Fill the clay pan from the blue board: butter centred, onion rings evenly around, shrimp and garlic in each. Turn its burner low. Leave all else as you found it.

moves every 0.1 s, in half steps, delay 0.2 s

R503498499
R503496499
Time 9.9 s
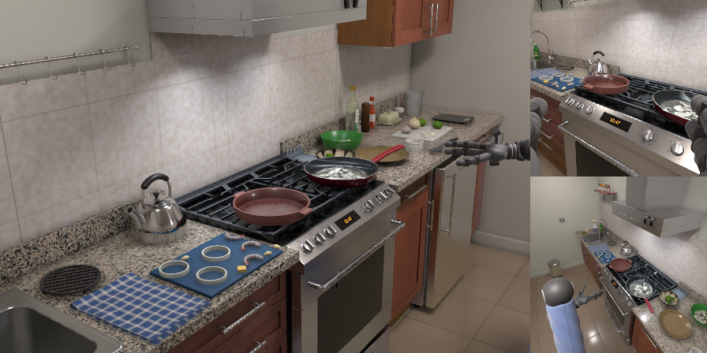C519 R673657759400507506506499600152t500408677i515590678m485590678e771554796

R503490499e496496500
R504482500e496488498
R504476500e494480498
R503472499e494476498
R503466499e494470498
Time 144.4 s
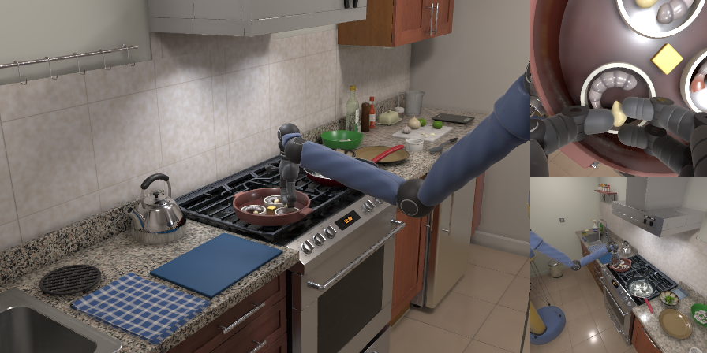C519 R522695739500600500489500599005t500484659i515512660m485510660e617660661

hold
R503496499
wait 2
R503498503504502502500
R505504509510502502500
R504508512513500501500
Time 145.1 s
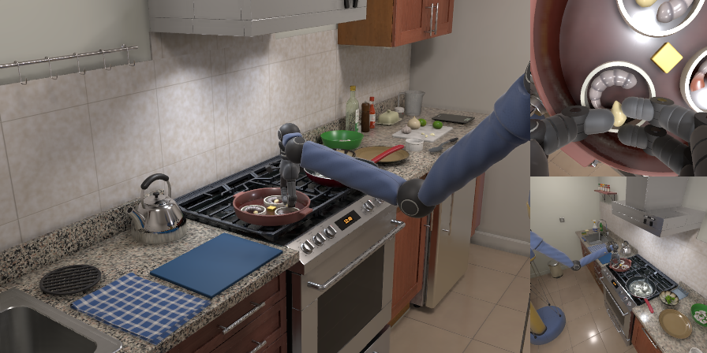C519 R522695739500600500489500599005t500484659i515512660m485510660e618660661

R504510512513500501500
R504510510512500503500
R504512506510500502500
R504510502
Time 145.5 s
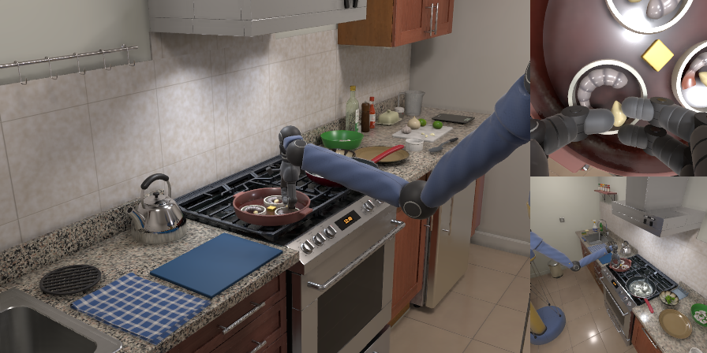C519 R522697742499600508490492599005t500484659i515512660m485510660e620662661

R503508499
R503506499
R503502499
R503498499
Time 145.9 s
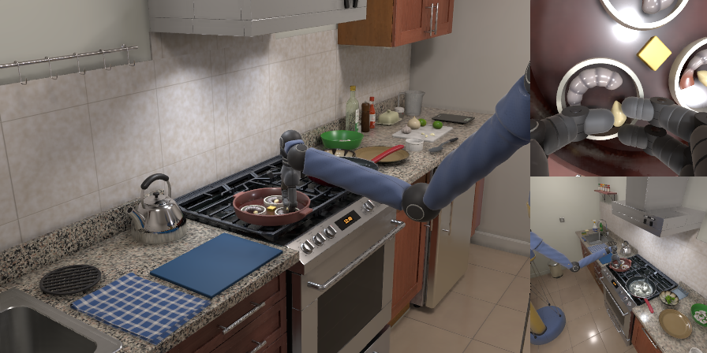C519 R523700744499599512490488599005t500484659i515512660m485510660e621664659

hold
hold
Rm500499499
Rt500501500m500499500
Rt500499500i500501500m500501500
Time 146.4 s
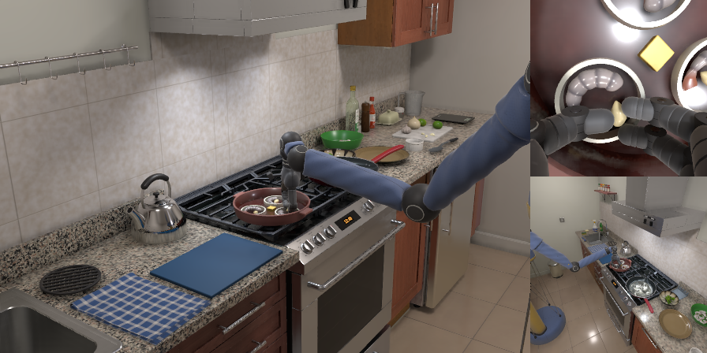C519 R523701744499599512490488599005t500484659i515512660m485510660e621664659

Rt500498500i500502500m500502500
Rt500496500i500504500m500504500
Rt500492500i500509500m500511500
Rt500494500
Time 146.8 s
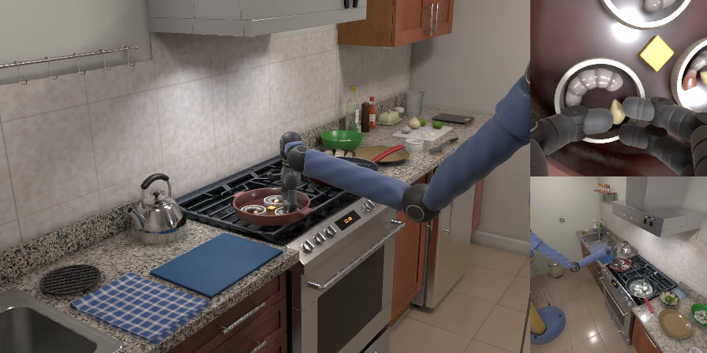C519 R523701744499599512490488599007t500483659i515513660m485511660e621664659

Rt500497500
Rm500503500
hold
hold
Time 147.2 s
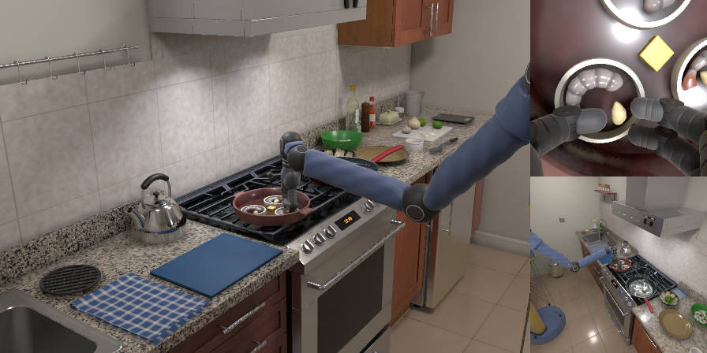C519 R523701744499599512490488599022t500477659i515521660m485521660e621664659

hold
R503480499
R503462497502500501500
R503448497505500504500
R503446497508500507500
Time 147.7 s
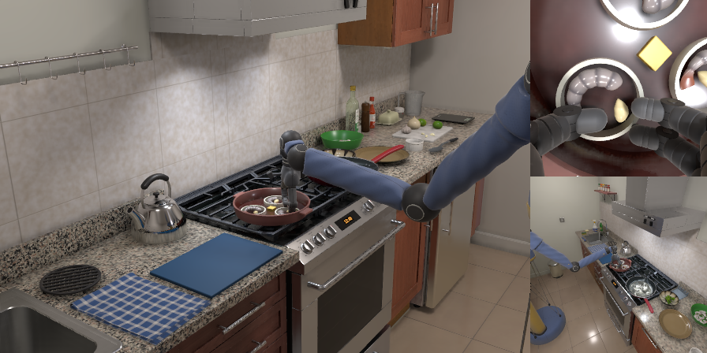C519 R523699744499599512490488599022t500477659i515521660m485522660e621664659

R503444497512500513500
R506446496517500518500
R506452496517500518500
R505458498516500515500
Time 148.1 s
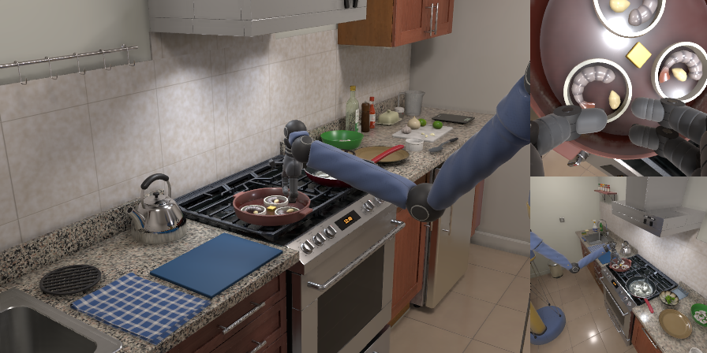C519 R523688744491598519491480598022t500477659i515522660m485522660e625664661

R503474499
hold
hold
R503496497
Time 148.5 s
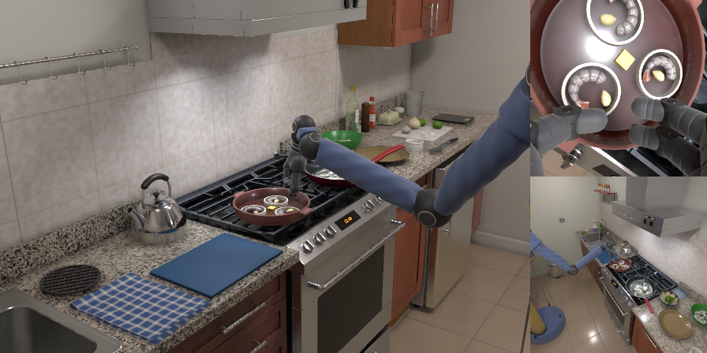C519 R523681744483595527493471595022t500477659i515522660m485522660e630668659

hold
Rt500492507i500508507m500508507
Rt500474517i500529518m500529518
Rt500447519i500547519m500547519
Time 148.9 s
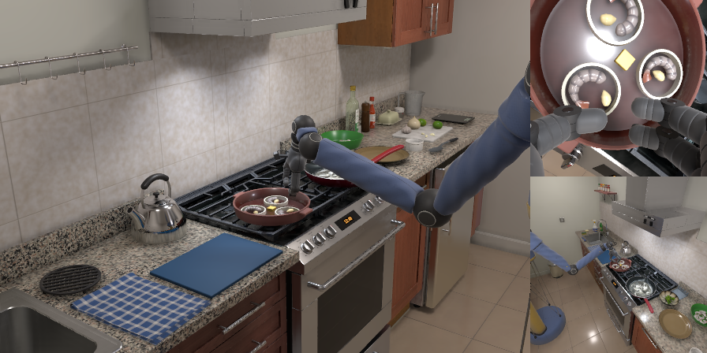C519 R523682743483595527493471595022t500477659i515522660m485522661e630668659

Rt500442511i500555511m500554511
Rt500460502m500538502
Rt500481498i500520499
Rt500491498i500512498m500512498
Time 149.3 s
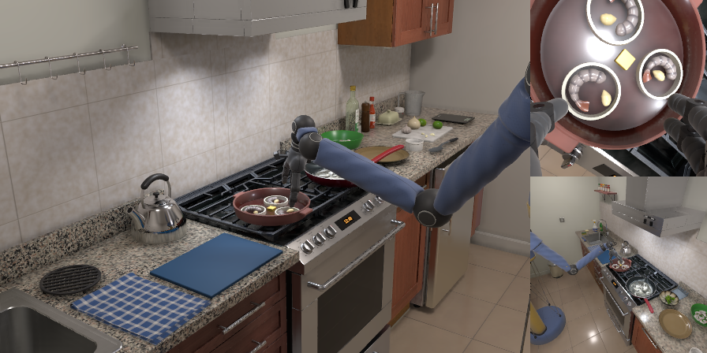C519 R523682743483595527493471595129t500422680i515573681m485573681e630668659

hold
hold
R506482491507506514500t500507500i500492500m500492500
R512472481514512525500t500512500i500488500m500488500
